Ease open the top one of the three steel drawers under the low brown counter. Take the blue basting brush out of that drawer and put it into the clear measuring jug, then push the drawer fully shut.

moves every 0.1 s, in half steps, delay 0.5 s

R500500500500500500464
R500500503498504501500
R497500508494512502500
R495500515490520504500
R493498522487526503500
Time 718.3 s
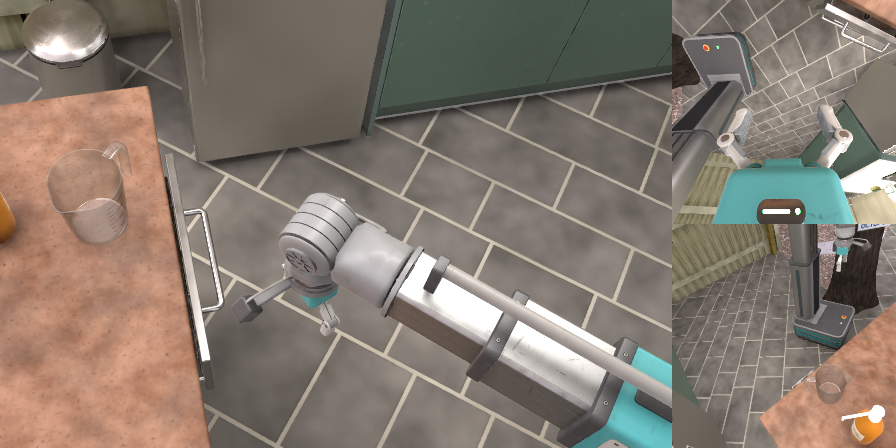C561 R511730349501600501441500581070e532681335

R491498526486530505500
R488496529486532505500
R488496529486532505500
R487496530486532505500
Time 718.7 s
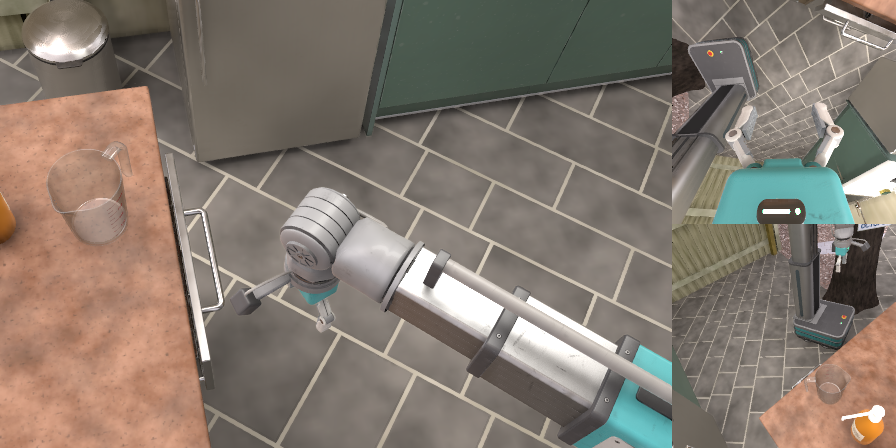C561 R510730351498600496450503587047e532681339

R485494532484534506500
R485494534484534506500
R483494536486532505500
R482492537486532505500
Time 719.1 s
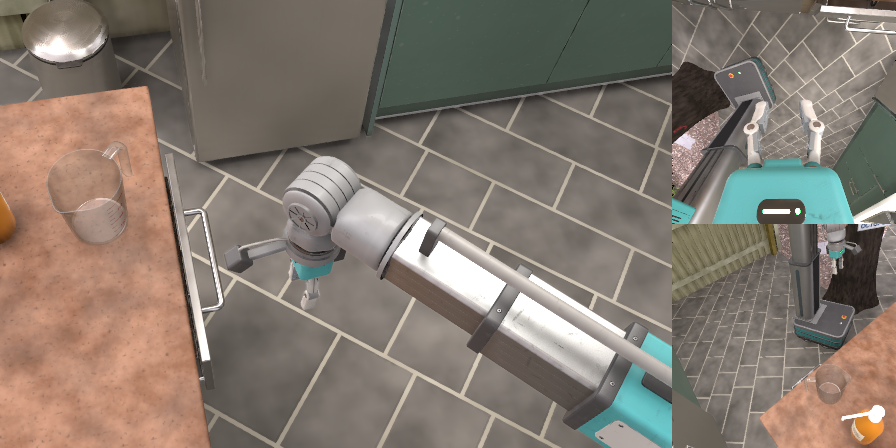C561 R508729357493599487469510595034e532681348

R479492537484532506500
R480492538487532506500
R480490541487532506500
R480490541484532506500
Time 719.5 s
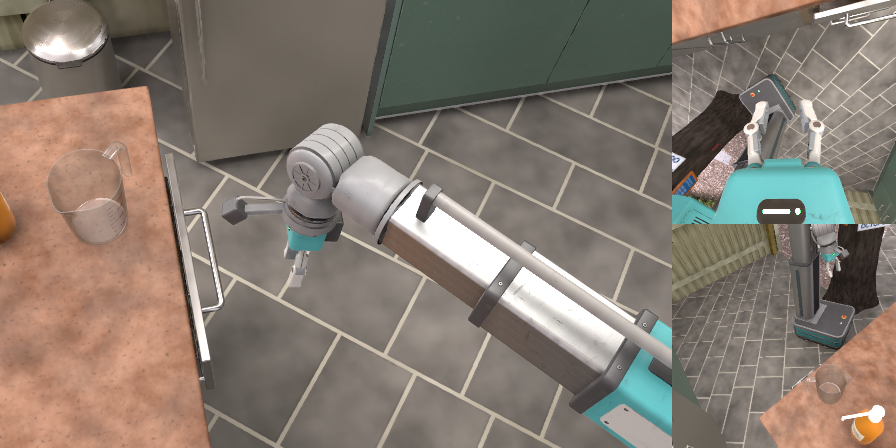C561 R505728365484596478496522597034e531681359

R478490545484534506500
R478490545486534505500
R478488548486532505500
R478488548484532506500
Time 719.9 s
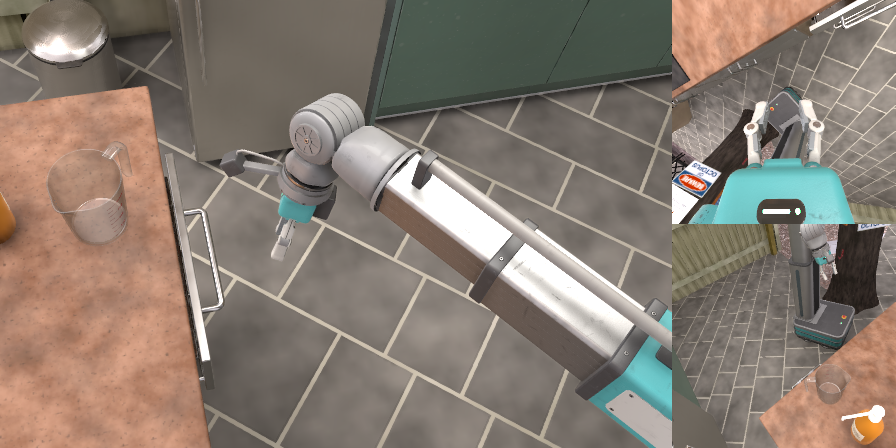C561 R501726373474593473516532594034e531681369

R478488551484532506500
R478488554486532505500
R479488555487534506500
R479488555487534506500
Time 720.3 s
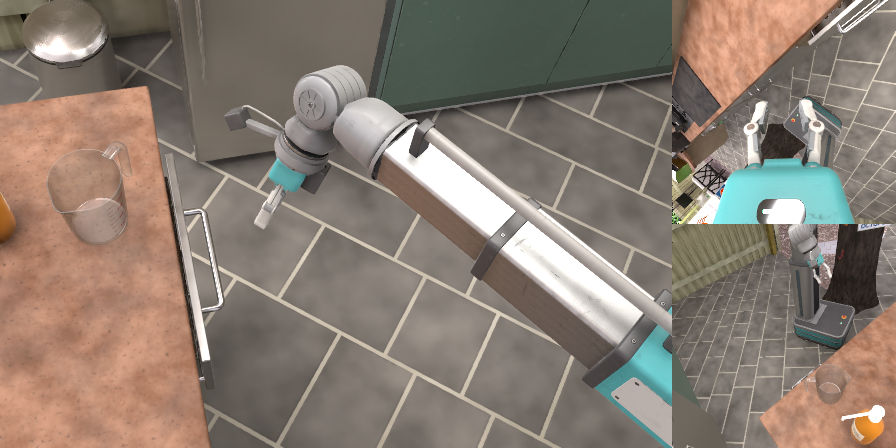C561 R495724384462588470539545581034e531681380

R480486560484532506500
R479486561484532506500
R480488562486532505500
R483488563486532505500
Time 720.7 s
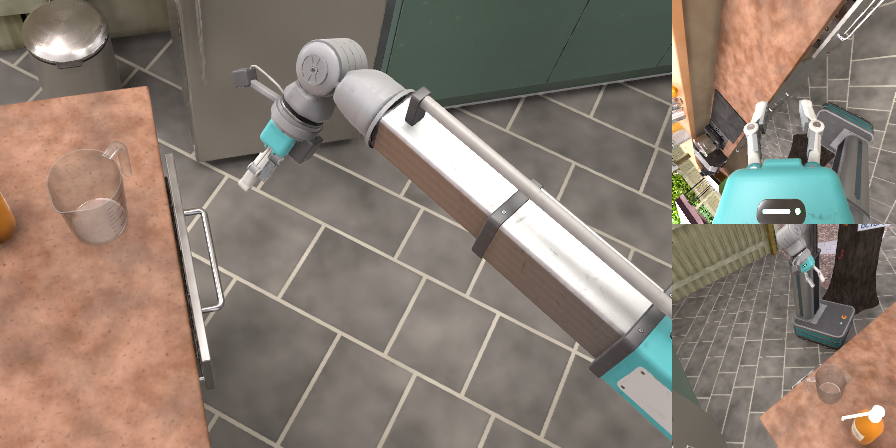C561 R491722395452583471553553566034e531681390

R484488564487532506500
R485488561487530506500
R488490550488526505500
R492494536491518502500
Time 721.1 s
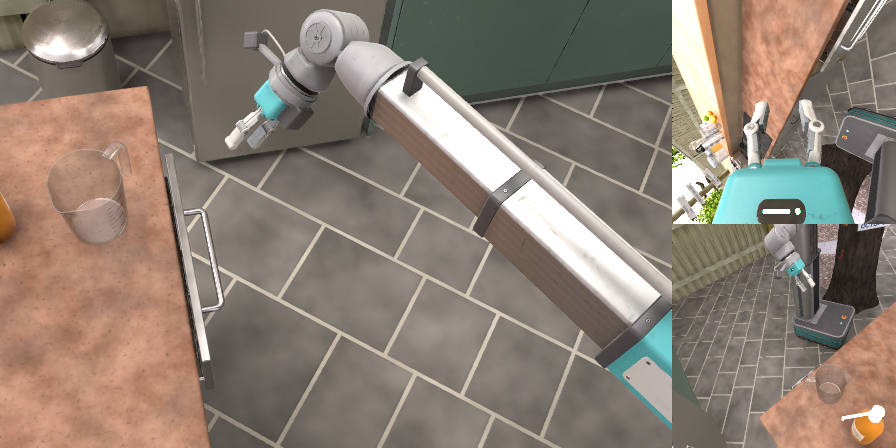C561 R487719408442578475565562544034e531681401

R496496520496510501500
hold
hold
hold
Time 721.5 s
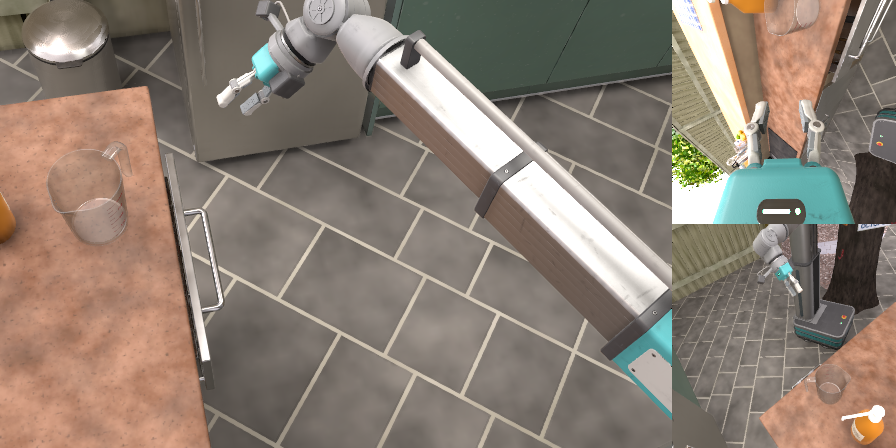C561 R484717422434573482570569521034e531681410

hold
hold
R500502500
R500510500e500510500
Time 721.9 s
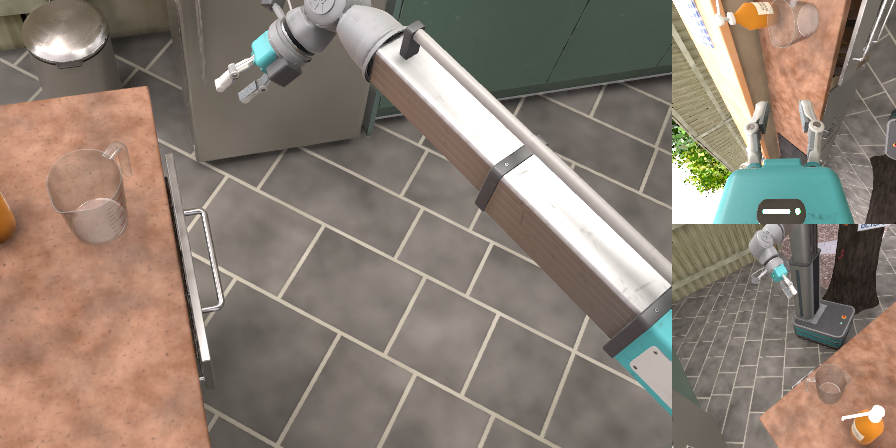C561 R483716423433572483570569518034e531681412

R500518500e500518500
R500524500e500524500
R500528500e500530500
R500534500e500536500
R500542500e500540500
R500548500e497544500
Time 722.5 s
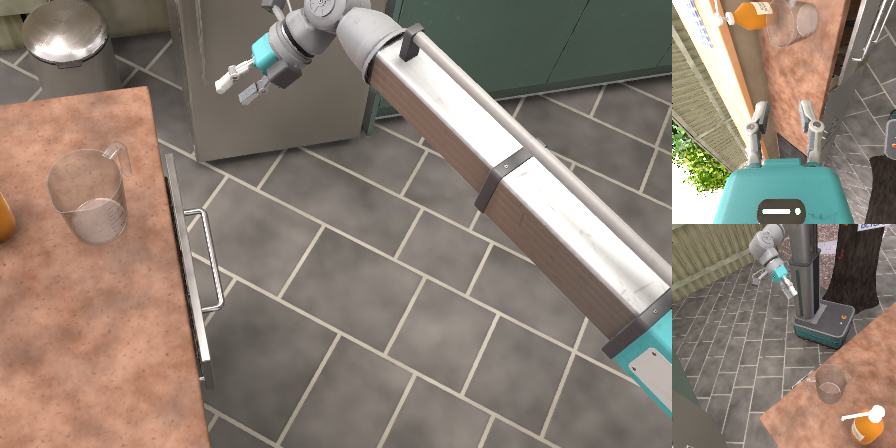C561 R483719424433572483570569518034e531683412

R500554500e496544498
R500556500e496544498
R500552500e497544500
R500552500e499544498
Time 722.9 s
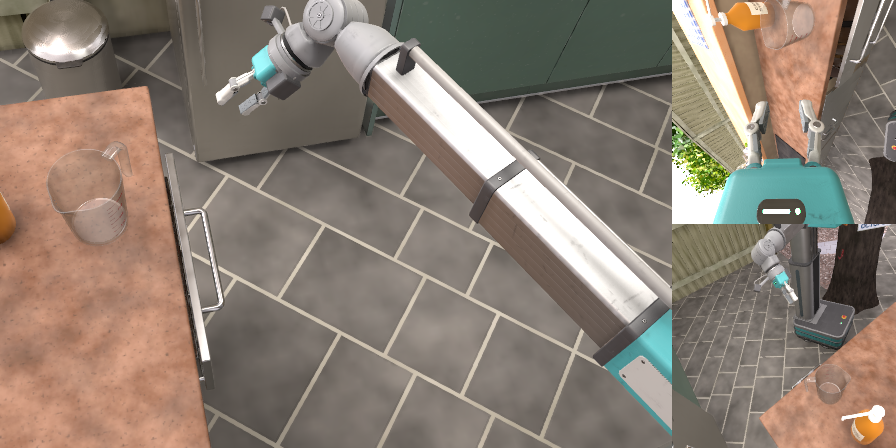C561 R483727424433572483570569518034e531691412

R500550500e500542500
R500552500e499544498
R500550500e500544500
R500550500e500544500
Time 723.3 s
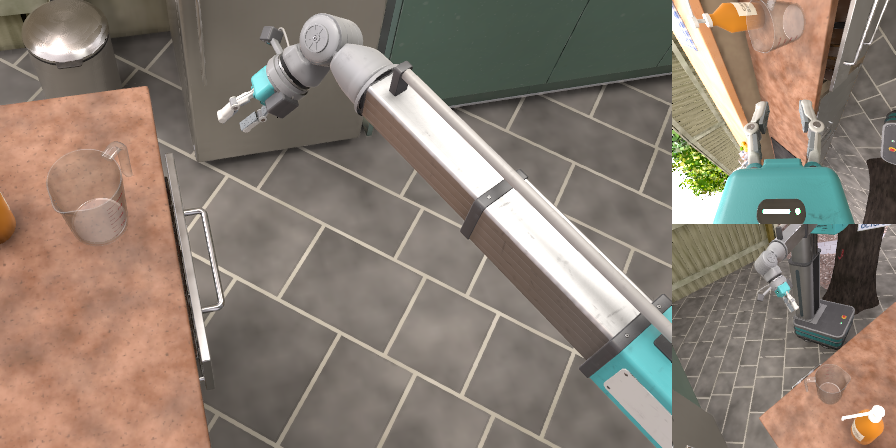C561 R483737424434573483571568518034e530701412

R500550500e500542500
R500550500e500544500
R500550500e500544500
R500552500e499544498
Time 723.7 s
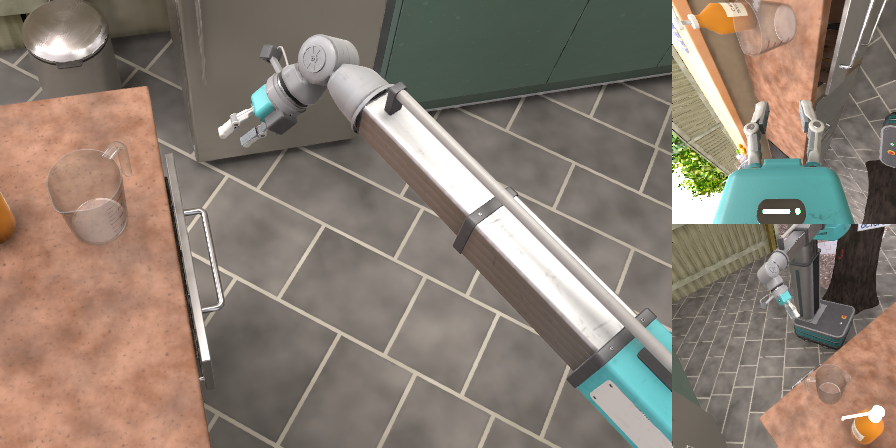C561 R483747424434573483571568518034e530711412

R500552500e499544498
R500552500e499544498
R500550500e500544500
R500550500e500544500
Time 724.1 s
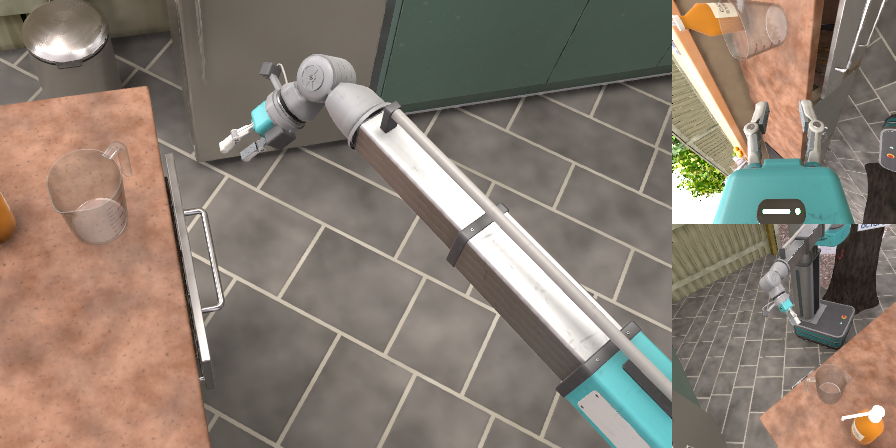C561 R483756424434573483571568518034e531721412

R500550500e499544498
R500552500e499544498
R500552500e499544498
R500552500e499544498
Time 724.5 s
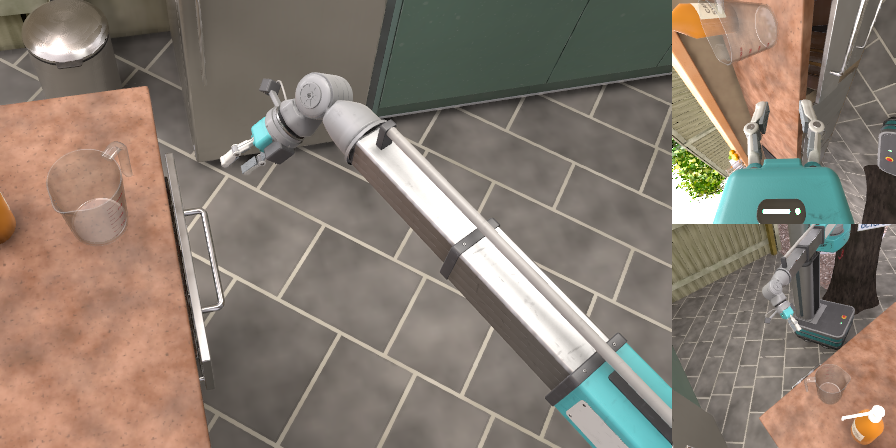C561 R483766424434573483571568518034e530731412

R500552500e499544498
R500550500e500544500
R499550498e502544499
R500552500e499544498
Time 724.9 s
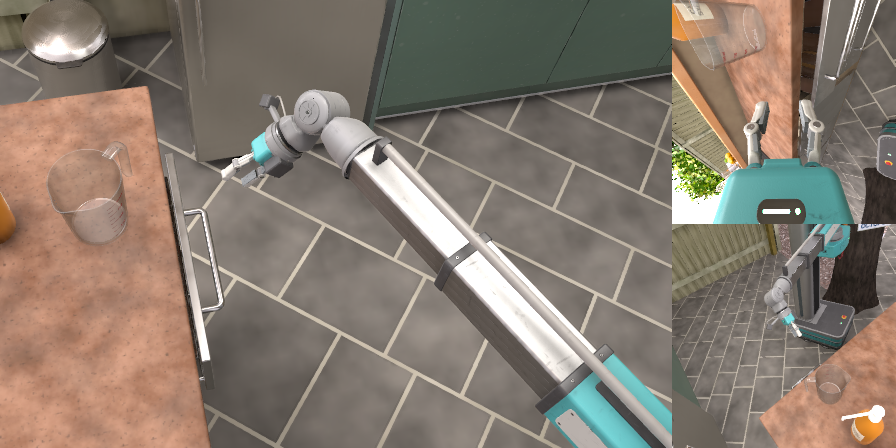C561 R483777424434573483571568518034e530741412

R500552500e499544498
R500550500e502544499
R500550500e500544500
R500550500e502544499
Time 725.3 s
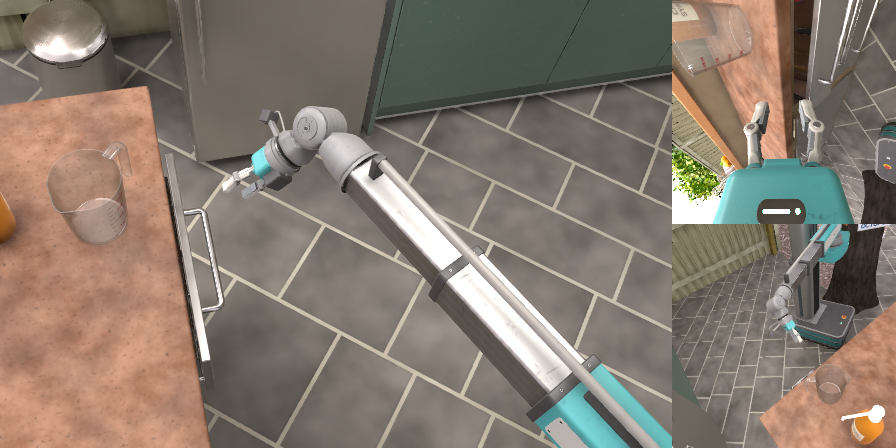C561 R483786424434573483571568518034e530751412

R500552500e499544498
R500550500e502544499
R500550500e502544499
R500548500e502544499
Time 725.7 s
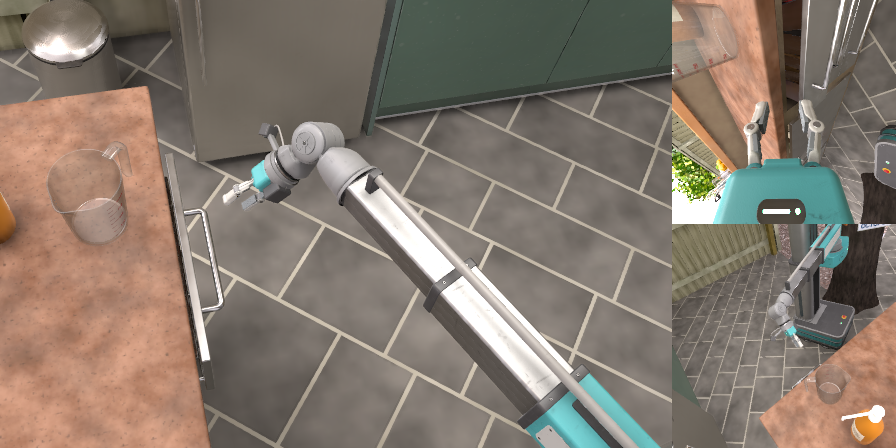C561 R483796424434573483571568518034e530761412

R502544499e503544500
R502538499e506542500
R500528500e503532500
R500518500e500520500
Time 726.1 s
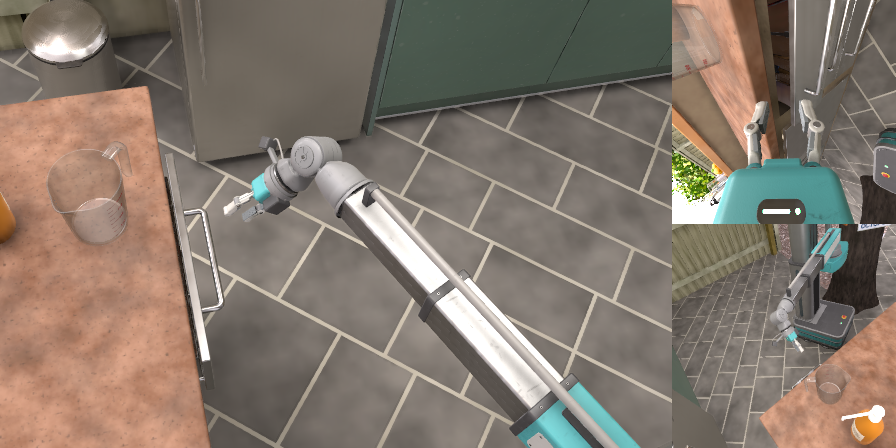C561 R483806424434573483571568518034e530771412

R500512500e500512500
Re500508500
hold
hold
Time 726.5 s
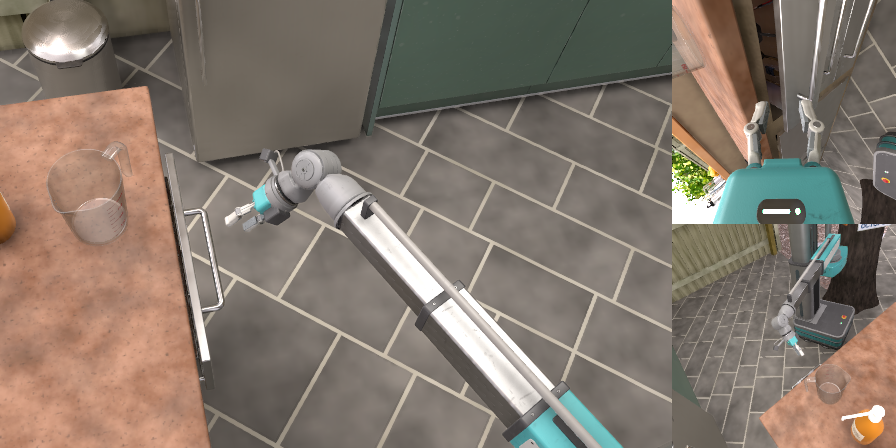C561 R483815424433572483570569518034e531779412

R500502500
R500510500e500512500
R500524500e500526500
R500540500e499536498
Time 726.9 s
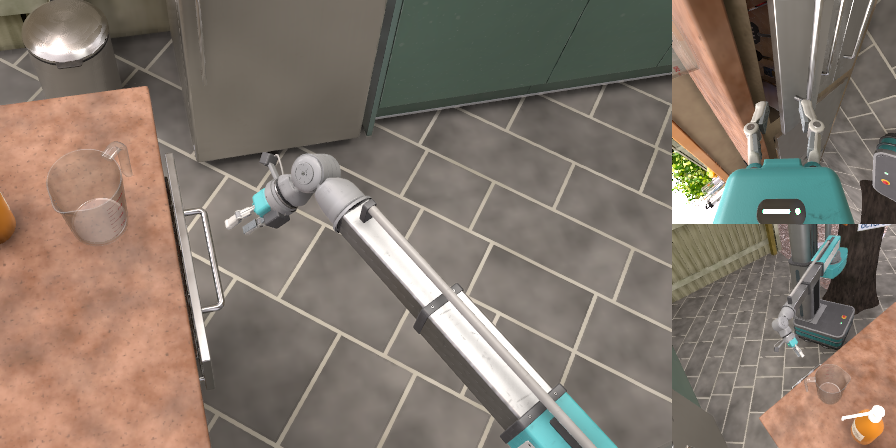C561 R483816424433572483570569518034e531781412

R500550500e497544500
R499556498e496544498
R499554498e496544498
R500552500e499544498
R501552502e500544500
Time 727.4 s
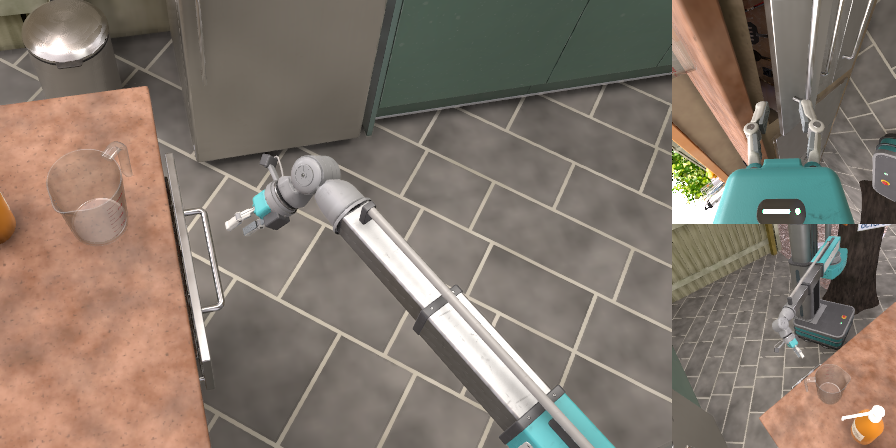C561 R483820424433572483570569518034e531786412

R500552500e500544500
R500550500e500544500
R500546500e503544500
R500536500e506542500
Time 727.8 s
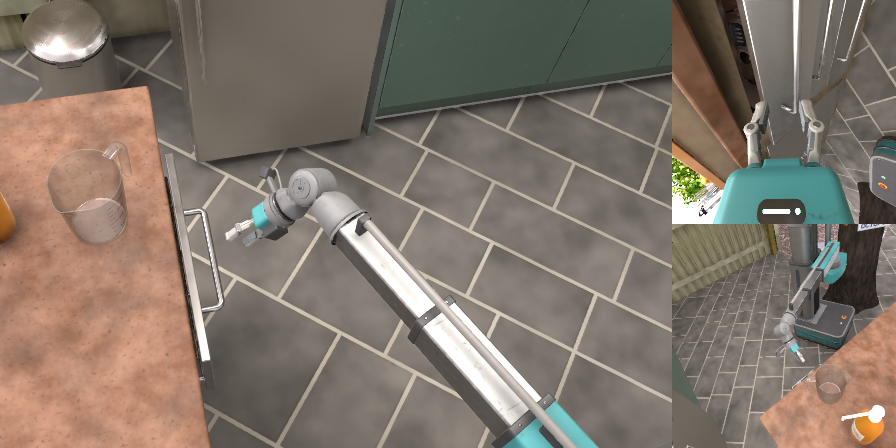C561 R483831423434573483571568518034e530796412

R500520500e503524500
hold
hold
R481496493
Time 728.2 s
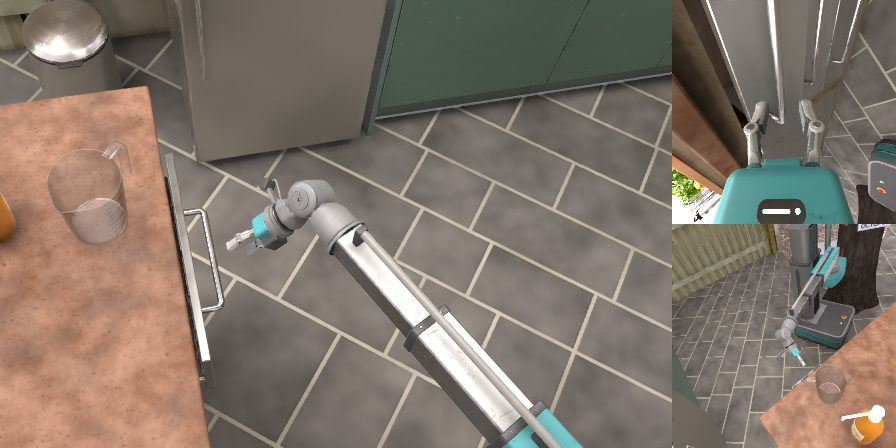C561 R483842424434573483571568518034e531806412

R460498487
R451506484500500497500
R456512486502500493500
R468514491504500489500
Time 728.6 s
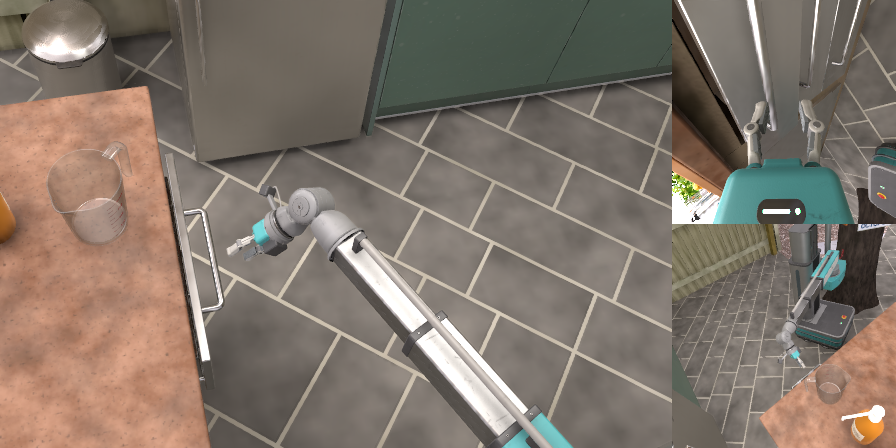C561 R483844424433572483570569518034e531809412

R482514495504500486500
R490516498504500483500
R489516496504500483500
R489514496504500486500
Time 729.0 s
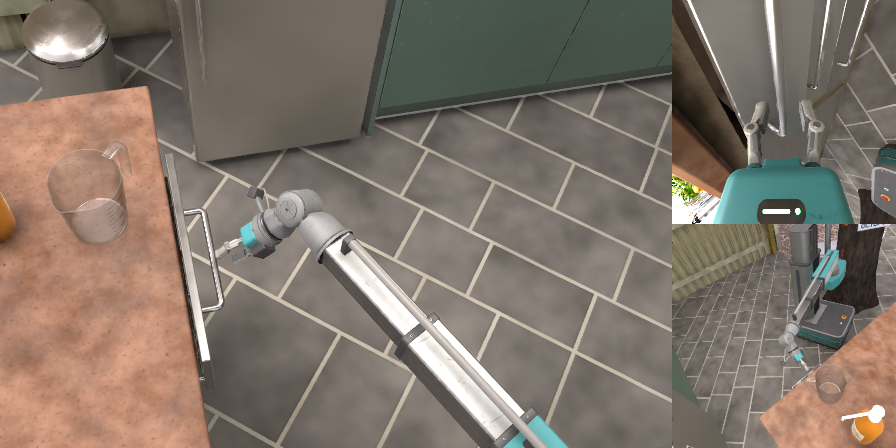C561 R474845421435574483572567519034e522809410

R493512498504500489500
R497506500502500493500
hold
hold
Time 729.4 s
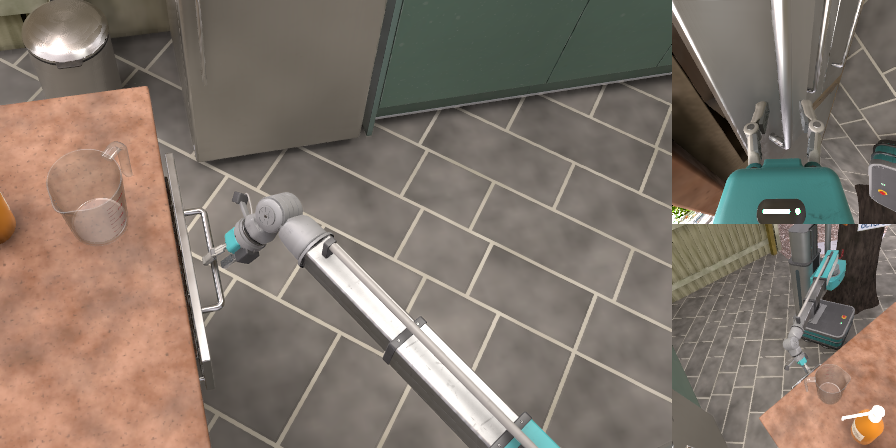C561 R471848420443581485578559520034e515809408

R500500500500500500466
hold
hold
hold
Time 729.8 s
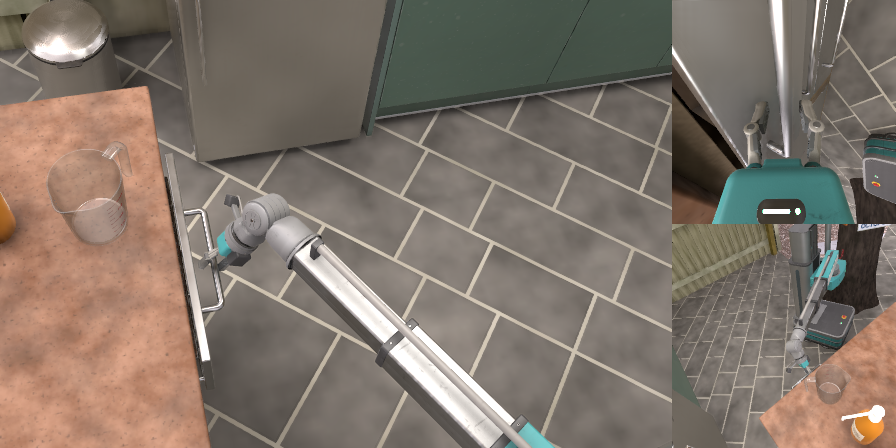C561 R470850420448585487582553521034e512809408

hold
hold
hold
hold
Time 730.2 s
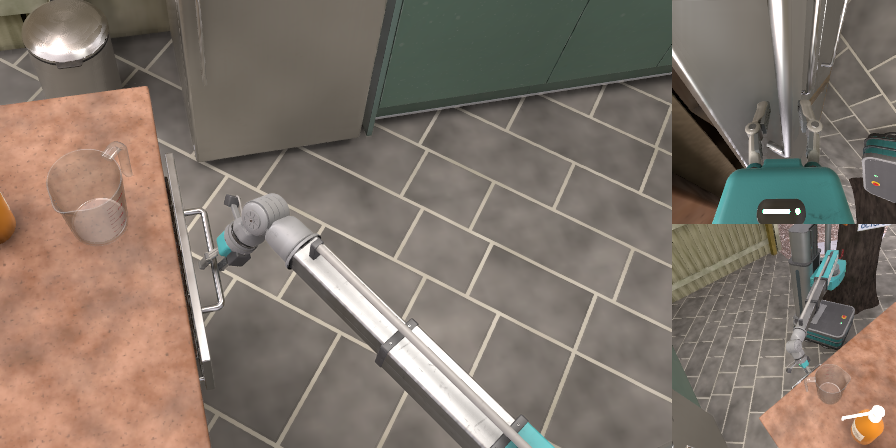C561 R470850420448585487582553521025e512809408

hold
hold
R510498502
R520498504
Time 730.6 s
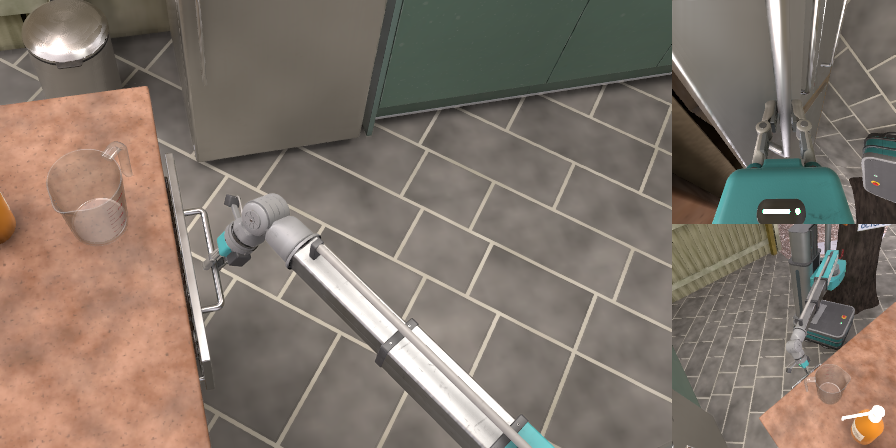C561 R470850420449585487582553521013e512809408

R538498510
R550498512
R564498516
R572498519
R579498521
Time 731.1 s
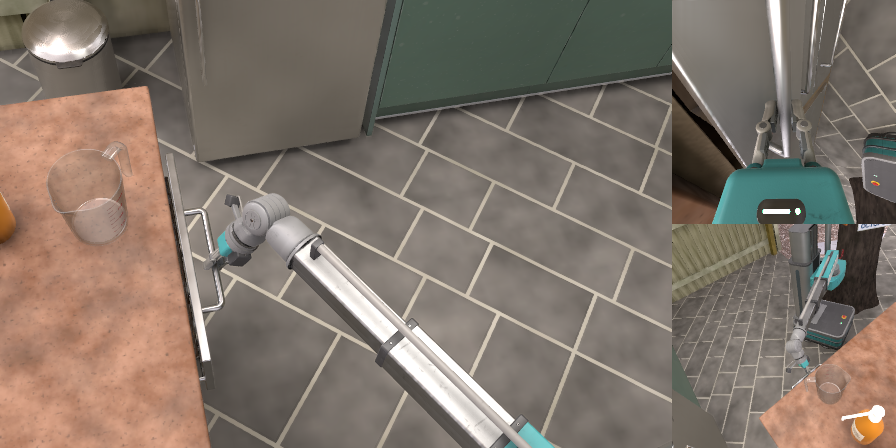C561 R471850420449585487582553521013e513809408

R579500521
R579500521
R579500521
R579500521
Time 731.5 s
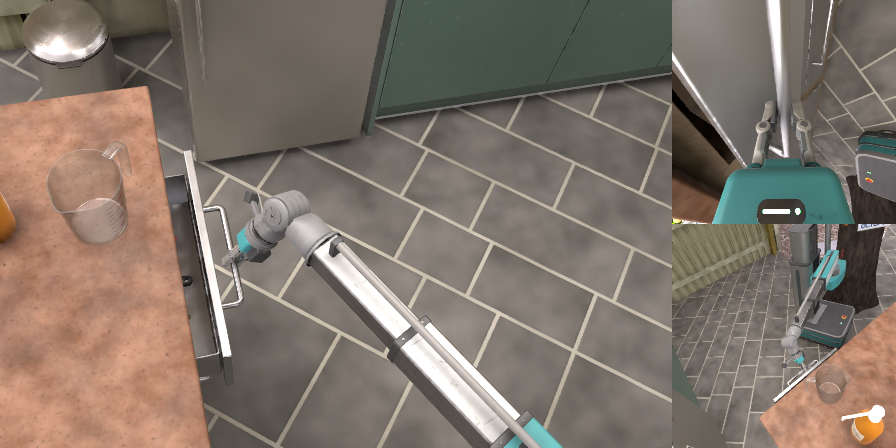C561 R483850423448585486582553521013e524809410

R579500521502500499500
R581500522
R579500521
R577500521
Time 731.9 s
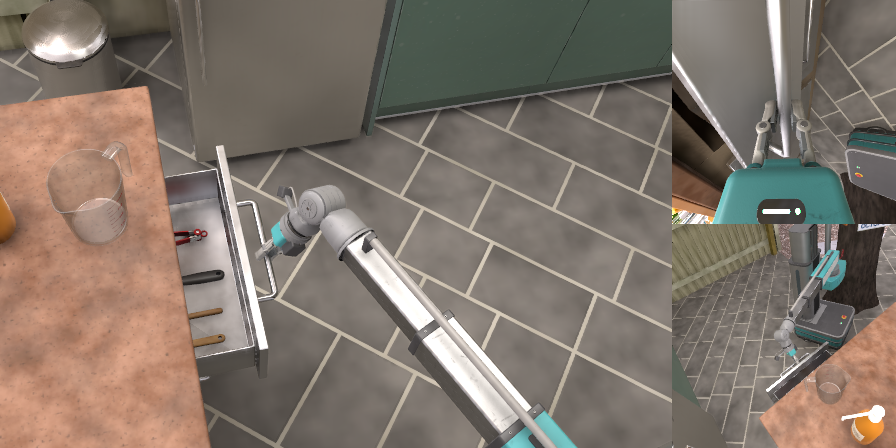C561 R500850427448585486582553521013e539809413

R574500521
R561500518
R547500515
R536500511
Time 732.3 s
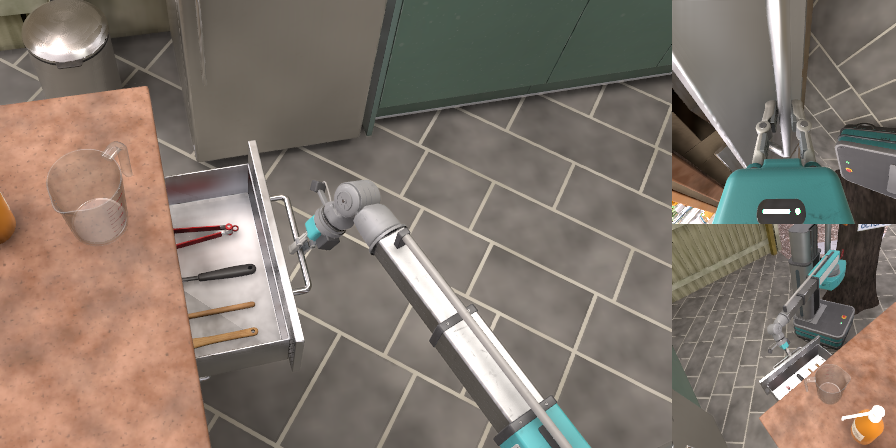C561 R516850431448585486582553521013e554809417

R526500509502502499521
hold
R505500503502500499500
hold
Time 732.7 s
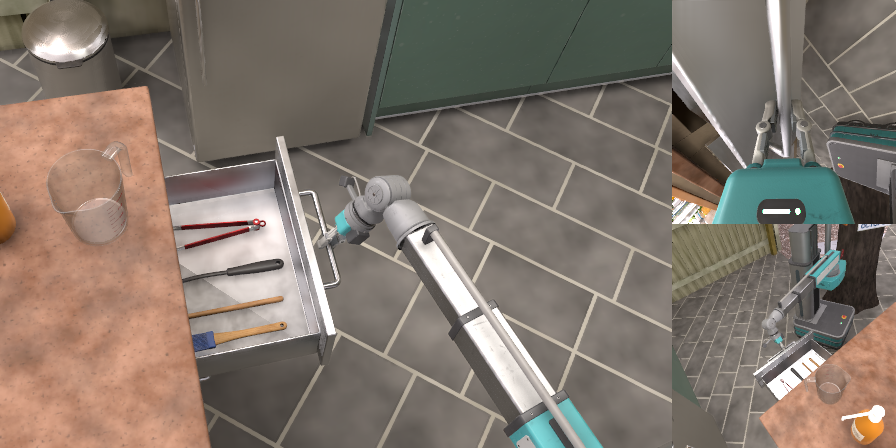C561 R530850435449585486582553521013e566809419

hold
hold
hold
R504492502498500507500
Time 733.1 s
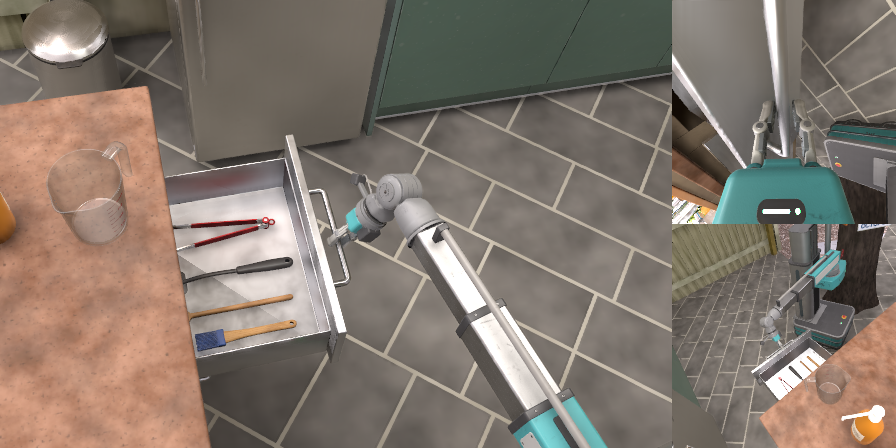C561 R533850436449585487582553521026e569809420

R510484502496500514500
R514478504494500521500
R514476504494500524500
R514478504496500520500
R513482502496500514500
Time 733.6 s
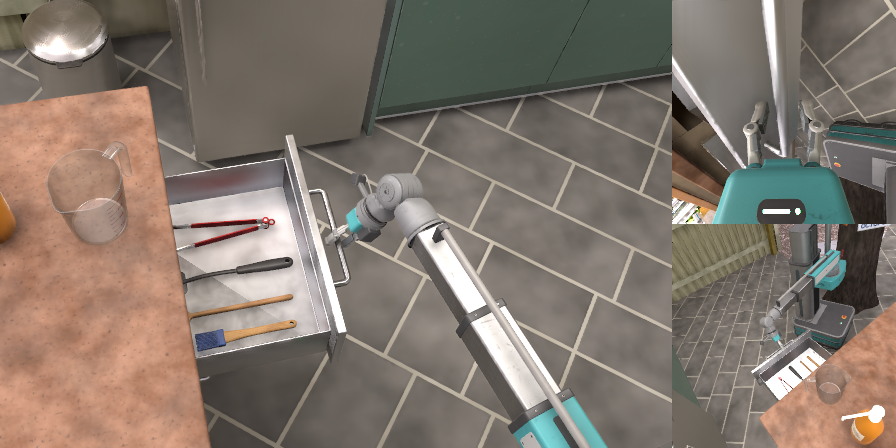C561 R533850436448585487582553521034e570809420

R506490500498500507500
R501496502500500503500
hold
hold
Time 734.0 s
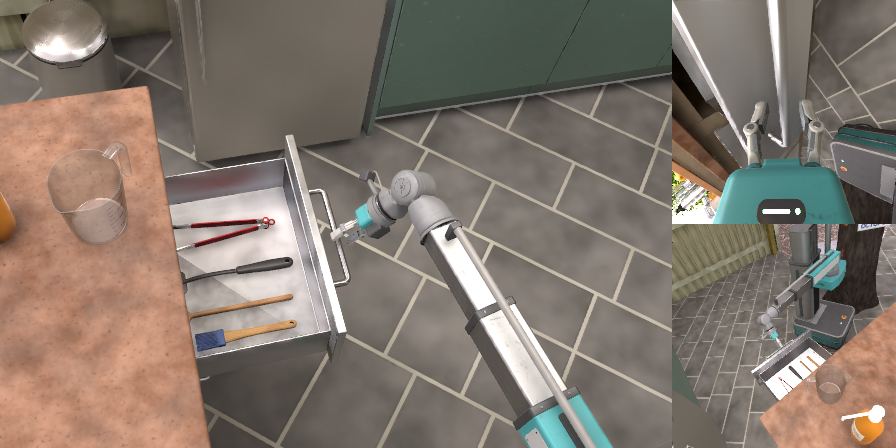C561 R536845437435574483572567519034e578809422

R500498500
R500490500e500490500
R499476498e500476500
R499460498e502464499
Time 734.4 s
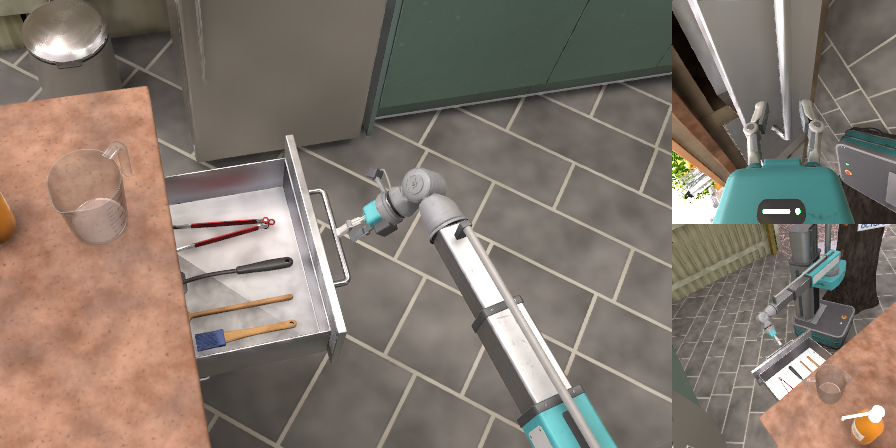C561 R537844437433572483569570518034e579809422

R500446500e504456502
R500444500e506456500
R500446500e503456500
R500448500e503456500
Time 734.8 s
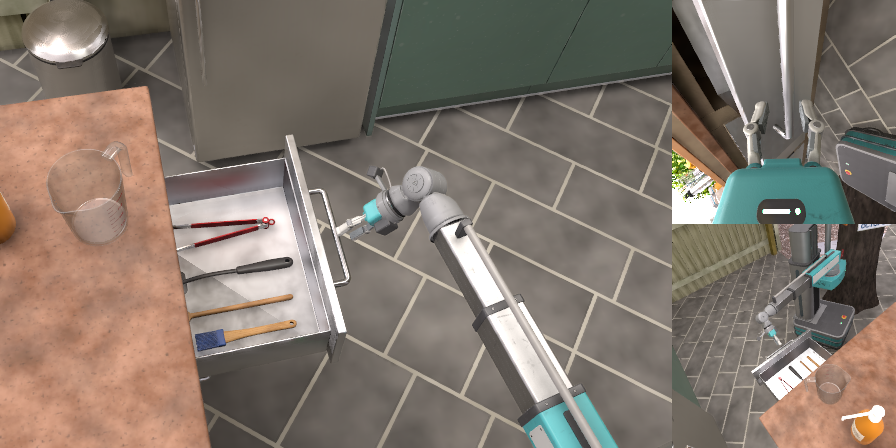C561 R537840437433572483569570518034e579807422

R500452500e500456500
R500462500e496458498
R500478500e497476500
R500494500
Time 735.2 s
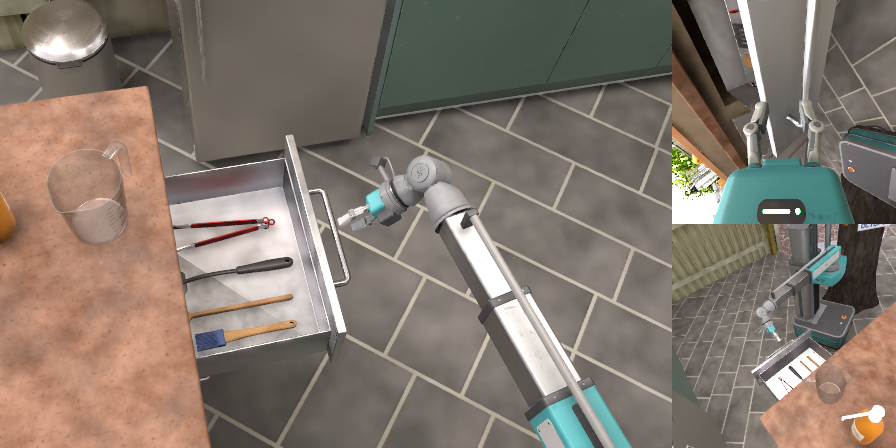C561 R537830437431571483568571518034e580796422

hold
hold
hold
R492502494496508498500
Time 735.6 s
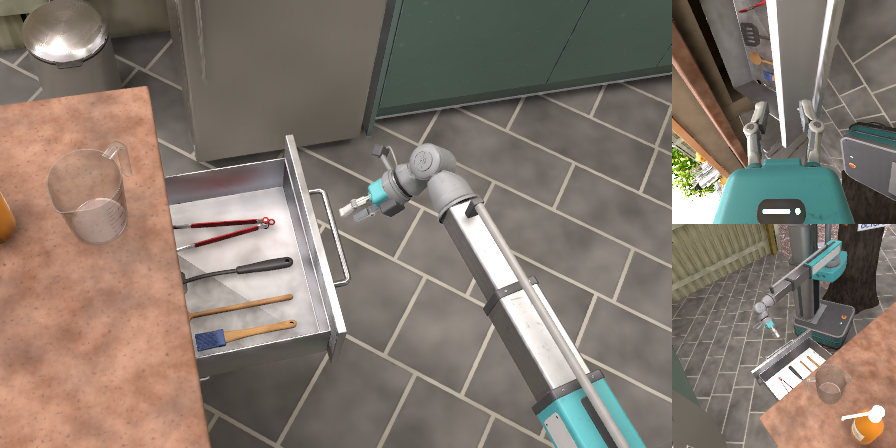C561 R537823437433572483570570518034e579788422

R484502485489514496500
R476504479483520493500
R470506475481526490500
R468506472480530489500
R469506471478532490500
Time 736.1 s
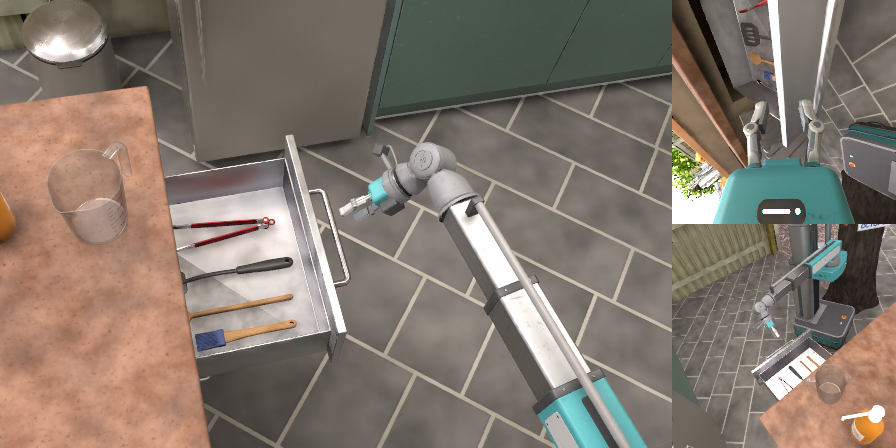C561 R537824437433572483570569517034e579788422

R469506471478530490500
R469508471481530490500
R470508468480530489500
R471506467478530490500
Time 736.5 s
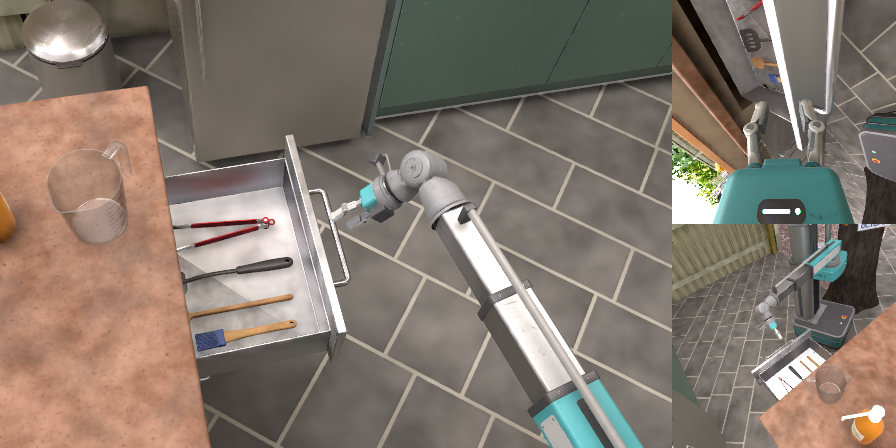C561 R531825432434574486575566496034e573788416

R470504468478530490500
R471506467478530490500
R471506467478530490500
R471506464480530489500
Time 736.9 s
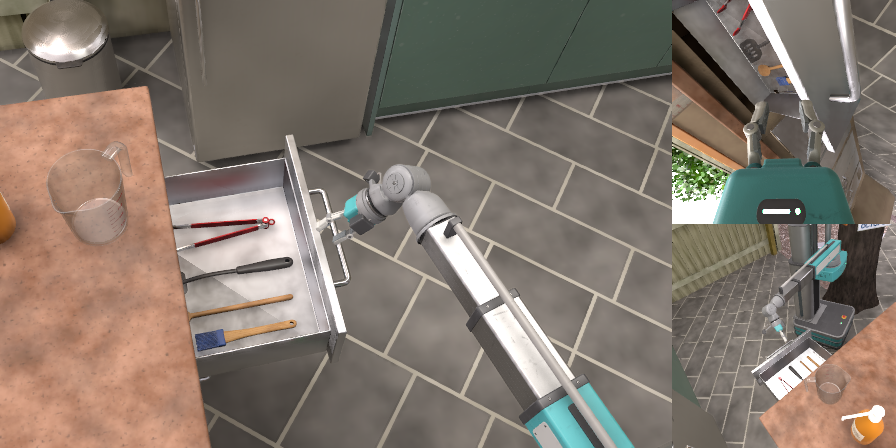C561 R524826426437577489576557469034e566789408

R471506464480530489500
R471506464478530490500
R471506464478530490500
R473506463480530489500
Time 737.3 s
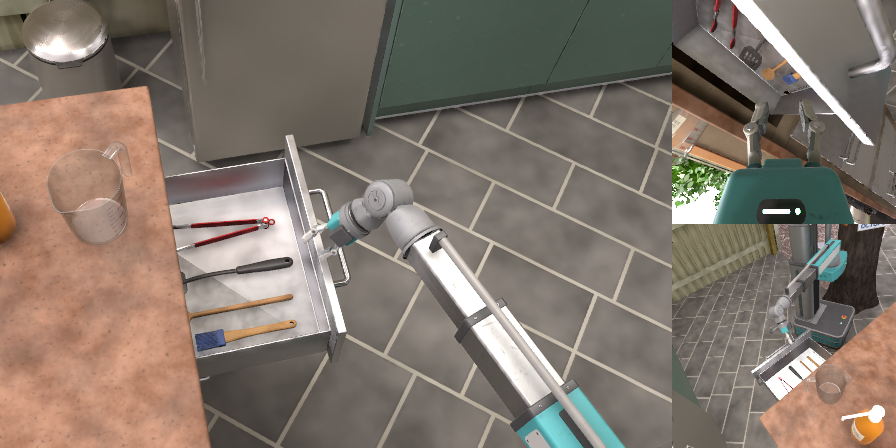C561 R517828417441580490568542440034e559789401

R473504460480530489500
R471504461478530490500
R473504463478530490500
R474504464481528490500
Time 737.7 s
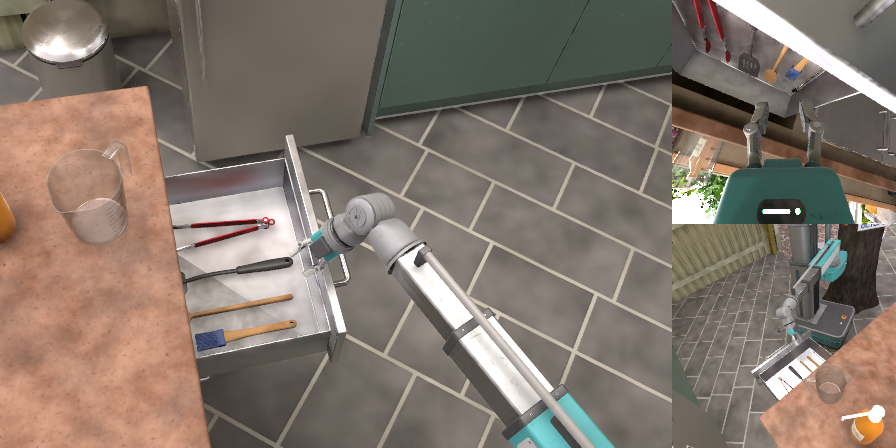C561 R511829410445583490555526421034e552789394

R481502472486520493500
R487502479490514495500
R495500491
hold
